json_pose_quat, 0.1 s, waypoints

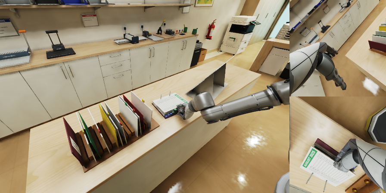R 645 -374 44, 90 24 -36, -35 -9 -93, 0, tips 17 42 133, 18 61 135, 7 48 68, -11 46 60. L 429 499 378, 0 0 -100, -100 -1 0, 104, tips 9 10 133, 25 -112 135, 6 -113 135, -11 -113 131. Base. Head -14 38. Camera 138 -20 588, 76 -19 -62, -24 -97 0
{"right": {"position": [0.645, -0.374, 0.044], "rotation": [0.447, -0.654, 0.503, -0.345], "gripper": 0.000, "thumb": [0.017, 0.042, 0.133], "index": [0.018, 0.061, 0.135], "middle": [0.007, 0.048, 0.068], "ring": [-0.011, 0.046, 0.060]}, "left": {"position": [0.429, 0.499, 0.378], "rotation": [0.002, 0.709, -0.705, -0.001], "gripper": 0.104, "thumb": [0.009, 0.010, 0.133], "index": [0.025, -0.112, 0.135], "middle": [0.006, -0.113, 0.135], "ring": [-0.011, -0.113, 0.131]}, "base": [0.000, 0.000, 0.000], "head": [-0.243, 0.662]}

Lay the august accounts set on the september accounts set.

{"right": {"position": [0.620, -0.377, 0.054], "rotation": [0.442, -0.656, 0.507, -0.342], "gripper": 0.001, "thumb": [0.017, 0.049, 0.131], "index": [0.019, 0.053, 0.132], "middle": [0.007, 0.047, 0.074], "ring": [-0.011, 0.044, 0.066]}, "left": {"rotation": [0.000, 0.708, -0.707, -0.001]}, "base": [0.000, 0.000, 0.001], "head": [-0.252, 0.664]}
